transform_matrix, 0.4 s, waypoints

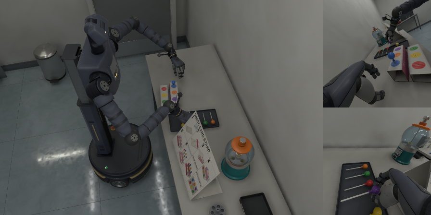R 585 -138 831, 19 32 -93, 87 -50 1, 21, tips 15 30 124, 24 65 125, 6 66 125, -10 41 57, -22 41 52. L 500 272 833, 11 -38 -92, -58 72 -37, 42, tips 15 -18 124, 23 -76 125, 7 -75 125, -10 -40 66, -21 -39 59. Base. Camera 539 -1342 2453, -7 63 -78, 100 4 -6
right matrix: 0.462 0.866 0.194 0.585 0.803 -0.501 0.324 -0.138 0.377 0.006 -0.926 0.831; gripper: 0.021; thumb: 0.015 0.030 0.124; index: 0.024 0.065 0.125; middle: 0.006 0.066 0.125; ring: -0.010 0.041 0.057; little: -0.022 0.041 0.052
left matrix: -0.808 -0.578 0.114 0.500 -0.573 0.725 -0.383 0.272 0.138 -0.375 -0.917 0.833; gripper: 0.042; thumb: 0.015 -0.018 0.124; index: 0.023 -0.076 0.125; middle: 0.007 -0.075 0.125; ring: -0.010 -0.040 0.066; little: -0.021 -0.039 0.059
base: 0.000 0.000 0.000

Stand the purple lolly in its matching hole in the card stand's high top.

right matrix: 0.451 0.870 0.200 0.577 0.810 -0.492 0.319 -0.118 0.376 0.018 -0.926 0.850; gripper: 0.006; thumb: 0.015 0.041 0.121; index: 0.023 0.059 0.123; middle: 0.006 0.059 0.123; ring: -0.010 0.043 0.056; little: -0.021 0.041 0.051
left matrix: -0.808 -0.578 0.115 0.500 -0.573 0.725 -0.383 0.272 0.138 -0.375 -0.917 0.833; index: 0.023 -0.077 0.125
